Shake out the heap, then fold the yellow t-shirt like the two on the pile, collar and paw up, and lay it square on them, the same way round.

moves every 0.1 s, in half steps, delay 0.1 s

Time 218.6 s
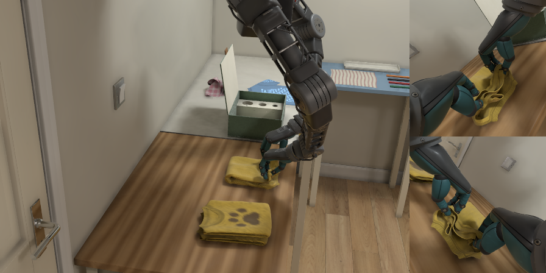C525 R563725680480598496404480481001t515542622i516559625m504558625r487554621e600619750 L559726651483598511582521446000t520453621i521439627m504444624r488448622e572617574

R485498503 L490500501
R481498505 L488498500
R481498505 L486498501
R480500507 L486498501
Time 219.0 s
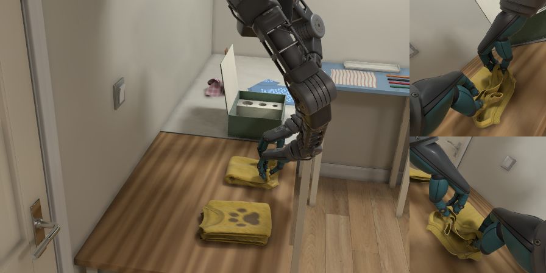C525 R560725681480598496404480482001t515542622i516559625m504558625r487554621e600619751 L557726652483598511582521446000t520453621i521439627m504444624r488448622e572617573

R481500505 L486498501
R479498504 L486498501
R485498503 L490498501
R488500505 L492498502
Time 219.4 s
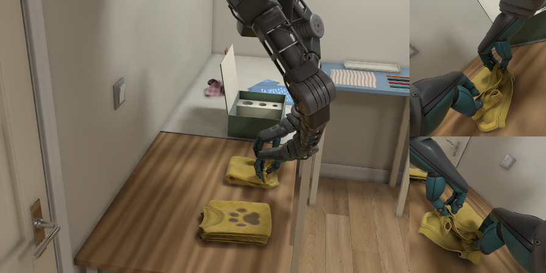C525 R556725682480598496404480481001t515542622i516559625m504558625r487554621e600619752 L554726652483598511582521446000t520453621i521439627m504444624r488448622e571617573

L496500500
hold
hold
hold
R504500497
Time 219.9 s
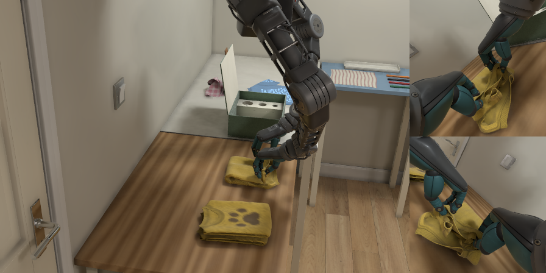C525 R556725682480598496404480481001t515542622i516559625m504558625r487554621e599619752 L554726652483598511582521446000t520453621i521439627m504444624r488448622e571617573

R511500497
R519500495 L500502500
R523502495
R523504492 L500504500
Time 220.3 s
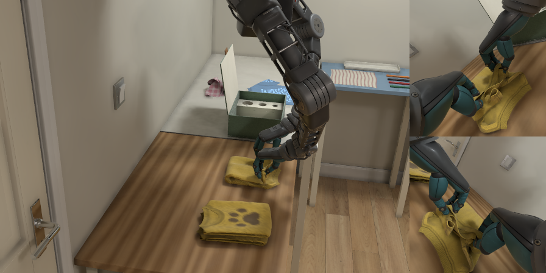C525 R558725682480598496404479481001t515542622i516559625m504558625r487554621e600619752 L554726652483598511582521446000t520453621i521439627m504444624r488448622e571617573

R522506494 L500506500
R519506495 L500508500
R518510496 L499508502
R516514495 L502510501
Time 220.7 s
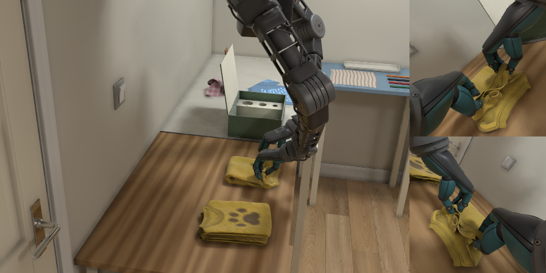C525 R563726680480598496404479482001t515542622i516559625m504558625r487554621e600620750 L554727652483598511582521446000t520453621i521439627m504444624r488448622e571618574

R514516496 L500512500
R510516499 L500512500
R505514498 L500510500
hold
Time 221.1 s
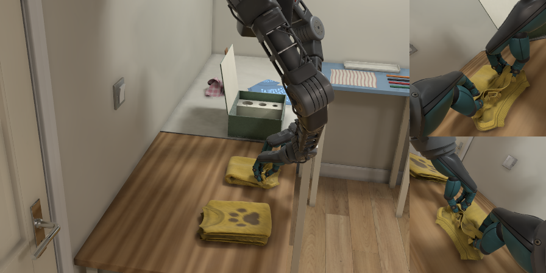C525 R565730680480598496404479482001t515542622i516559625m504558625r487554621e599621747 L554730652483598511582521446000t520453621i521439627m504444624r488448622e570619575

R501502498
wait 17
Rt505529484i503480492
R502500501499502497500t504525488i503483494m501491497 L503500499499500497500t499483491i499521491m500507497r500498500
Rt503519492i504487496m501493498 L504500497t497499499i500511496m500501499r500495500
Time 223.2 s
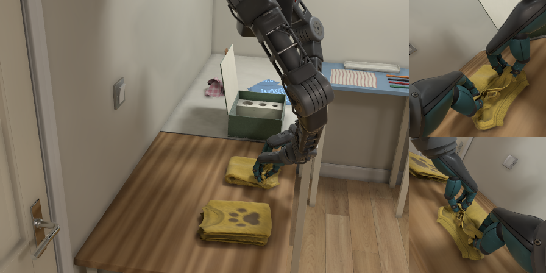C525 R565730680480598496404480482001t515542622i517559625m504558625r487554621e599621747 L554730652483598511582520446000t520453621i521439627m504444625r488448622e570619575

R502500501502500497500t502516493i503488496m500494497 L505500496497500496500t495514504i500500499m500495501r500491500
R500498500502500497500t501511496i501491497m500496498r500501500 L505500496t495516504i500499499m500494501r500491500
R500498500500500496500t499500499i500496499m500499499r500504500 L504498497497500496500t495517503i500496499m500492501r500493500
Rt499493501i501500500m500502500r500506500 L504498497t498511501i500495500r500495500
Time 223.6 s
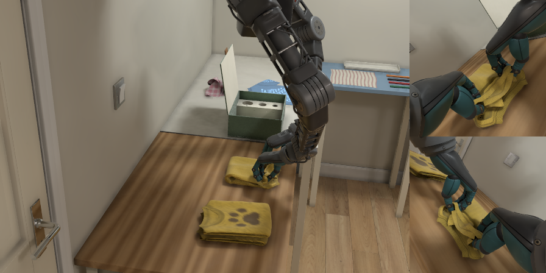C525 R566730680483598496403483482003t516541623i520559625m504558625r487555621e600620747 L555730651485598510582518446015t515468624i521438625m504438625r488438621e571618574

R502500501502500497500t499491501i501502500m500504500r500507500e497500505 L503498499497500496500t500506500i500496500m500496500r500496500
R503500499502500497500t499491501i500503500 L504500497i500496500m500497500r500496500
R502498501t500493501i500504500m500504500r500504500 L504498497499498497500t501503500i500495500m500495500r500494500
R502500501499500497500t500497500m500502500 L504500497499500497500t500503500
